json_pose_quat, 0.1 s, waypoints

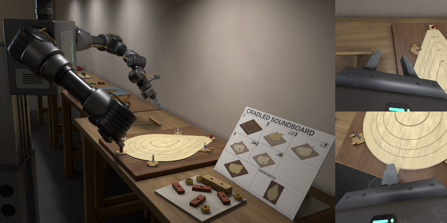R 348 5 67, 37 50 -78, 81 -59 0, 0. L 531 401 154, 60 8 -80, 13 -99 0, 56. Base. Camera 449 -1391 593, 7 96 -26, 100 -6 4
{"right": {"position": [0.348, 0.005, 0.067], "rotation": [0.149, -0.841, -0.428, -0.296], "gripper": 0.000}, "left": {"position": [0.531, 0.401, 0.154], "rotation": [0.020, -0.945, -0.064, -0.319], "gripper": 0.056}, "base": [0.000, 0.000, 0.000]}

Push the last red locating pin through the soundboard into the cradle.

{"right": {"position": [0.348, 0.004, 0.052], "rotation": [0.148, -0.842, -0.431, -0.289]}, "left": {"position": [0.532, 0.401, 0.154], "rotation": [0.020, -0.946, -0.062, -0.317]}}
